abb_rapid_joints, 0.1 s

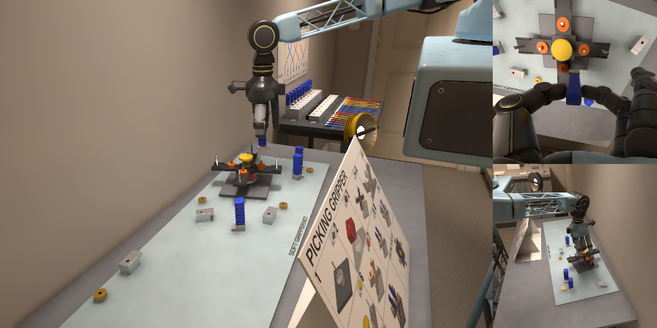R joints 84 89 76 115 -95 76 105, 561 -286 186, 1 1 -100, 30 -95 -1, 18, tips 0 -23 158, 30 100 175, 0 18 160, -30 95 176. Torso joints 693. Camera 173 515 505, 44 -79 -43, -88 -47 -4
MoveAbsJ [83.5,88.7,75.7,115.3,-94.7,75.8,104.8], vmax, fine, tool0;
g_MoveTo 17.7;
Set_thumb [0.0,-23.2,157.7];
Set_index [30.3,99.8,174.7];
Set_middle [0.0,17.8,160.2];
Set_ring [-30.3,95.1,176.5];
Set_torso [693.1];

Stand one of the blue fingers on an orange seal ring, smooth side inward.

MoveAbsJ [83.8,88.9,75.1,117.5,-96.4,74.6,107.0], vmax, fine, tool0;
g_MoveTo 2.9;
Set_thumb [0.0,-19.8,156.6];
Set_index [30.3,99.7,174.8];
Set_middle [0.0,12.7,157.6];
Set_ring [-30.3,94.7,176.7];
